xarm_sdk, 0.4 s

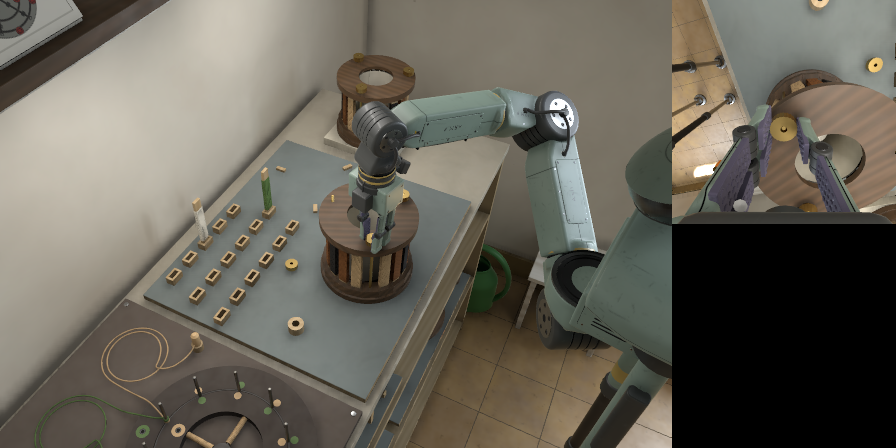R 599 86 1068, 0 0 -100, 100 -9 0, 25. Base. Camera 182 762 1916, 42 -56 -72, -80 -59 0
arm.set_servo_cartesian([599.1, 85.9, 1068.1, -180.0, -0.1, 84.7])
arm.set_gripper_position(178)
base.move(0.0, 0.0, 0.0)

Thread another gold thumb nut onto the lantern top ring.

arm.set_servo_cartesian([599.7, 85.1, 1066.2, -179.9, -0.1, 77.5])
arm.set_gripper_position(150)
base.move(-0.2, -0.1, 0.0)
